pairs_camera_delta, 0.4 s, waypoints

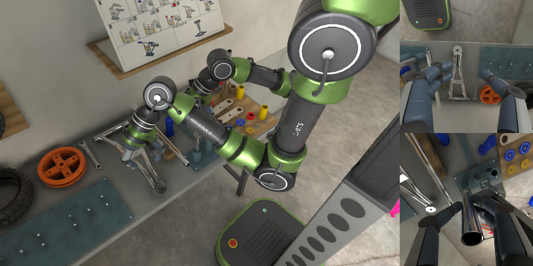R -7 -39 988, 0 61 79, 93 -29 22, 12, tips 0 -15 145, 12 14 146, -12 15 146. L -159 78 832, -4 64 76, -81 43 -40, 48, tips 0 33 145, 12 -32 146, -12 -32 146. Base. Camera 960, 4 -64 -77

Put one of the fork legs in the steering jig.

R: position x=-1 y=+16 z=+18 rotation rx=+0.0 ry=-0.1 rz=+0.1 grip=-1 thumb thumb_x=+0 thumb_y=-1 thumb_z=+0 index index_x=+0 index_y=+1 index_z=+0 middle middle_x=+0 middle_y=+1 middle_z=+0 | L: position x=+0 y=+0 z=+0 grip=+1 thumb thumb_x=+0 thumb_y=+0 thumb_z=+0 index index_x=+0 index_y=+0 index_z=+0 middle middle_x=+0 middle_y=+0 middle_z=+0 | base forward=+0 left=+0 turn_left=+0.0
